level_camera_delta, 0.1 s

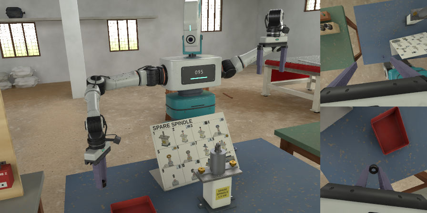R -263 592 904, 0 100 1, -26 1 -97, 31. L 547 211 1262, 0 100 0, -94 0 -33, 128. Base. Camera 689, -1 29 96, 100 4 0

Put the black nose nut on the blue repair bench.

R477544501500522501469 L500500500 B500500500
